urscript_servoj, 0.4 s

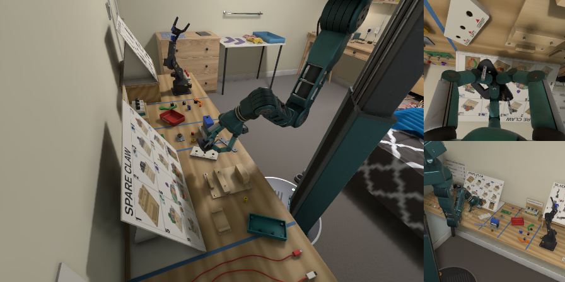R joints -61 9 117 -43 -108 -57, 375 332 109, 47 49 -73, -45 85 28, 10, tips 0 -13 135, 11 6 136, -12 7 136. Torso joints 670. Base. Camera 190 814 565, 27 -72 -64, -92 -38 5
servoj([-1.0639, 0.1530, 2.0448, -0.7471, -1.8766, -0.9960])
rq_move(238)
set_thumb([0.000, -0.013, 0.135])
set_index([0.011, 0.006, 0.136])
set_middle([-0.012, 0.007, 0.136])
set_torso([0.670])
set_base([0.000, 0.000, 0.0000])

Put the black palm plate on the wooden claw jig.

servoj([-1.1520, 0.2895, 1.8632, -0.8087, -1.8791, -1.5416])
rq_move(255)
set_thumb([0.000, -0.006, 0.130])
set_index([0.000, -0.001, 0.127])
set_middle([-0.001, 0.000, 0.128])
set_base([0.000, 0.000, 0.0002])
